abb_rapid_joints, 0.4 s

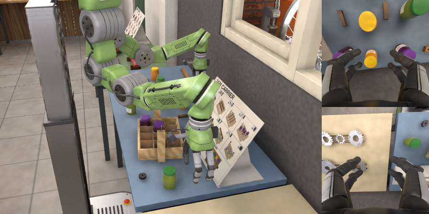R joints 60 -12 82 45 116 153 -35, 297 -569 239, 0 0 -100, 0 100 0, 66, tips 18 -41 147, 18 41 147, -18 41 147, -18 -41 147. L joints 2 23 15 70 127 138 26, 584 212 132, 0 0 -100, 16 99 0, 66, tips 18 41 146, 18 -41 147, -18 -41 147, -18 41 147. Torso joints 800. Base. Camera 31 -1246 841, 20 85 -48, 97 -23 -1
T_ROB_R: MoveAbsJ [60.2,-11.8,81.6,45.1,115.8,153.1,-34.5], vmax, fine, tool0;
T_ROB_R: g_MoveTo 66.0;
T_ROB_R: Set_thumb [18.4,-41.2,146.6];
T_ROB_R: Set_index [18.4,40.9,146.9];
T_ROB_R: Set_middle [-18.4,40.9,146.9];
T_ROB_R: Set_ring [-18.4,-40.8,146.9];
T_ROB_L: MoveAbsJ [1.8,23.4,15.3,69.6,127.2,138.5,26.0], vmax, fine, tool0;
T_ROB_L: g_MoveTo 65.9;
T_ROB_L: Set_thumb [18.4,40.7,146.3];
T_ROB_L: Set_index [18.4,-41.3,147.0];
T_ROB_L: Set_middle [-18.4,-41.1,146.9];
T_ROB_L: Set_ring [-18.4,40.6,146.7];
Set_torso [800.1];
Set_base [0.0,0.0,0.0];

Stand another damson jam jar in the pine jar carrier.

T_ROB_R: MoveAbsJ [60.0,-11.8,81.5,45.1,115.8,153.1,-34.4], vmax, fine, tool0;
T_ROB_R: Set_thumb [18.4,-40.8,147.1];
T_ROB_R: Set_index [18.4,41.1,147.0];
T_ROB_R: Set_middle [-18.4,41.1,147.0];
T_ROB_R: Set_ring [-18.4,-41.0,147.0];
T_ROB_L: MoveAbsJ [6.5,27.8,13.3,65.2,129.8,134.9,23.9], vmax, fine, tool0;
T_ROB_L: g_MoveTo 66.1;
T_ROB_L: Set_thumb [18.9,40.9,147.0];
T_ROB_L: Set_index [18.4,-41.2,147.1];
T_ROB_L: Set_middle [-18.4,-41.0,146.9];
T_ROB_L: Set_ring [-18.4,40.9,146.7];
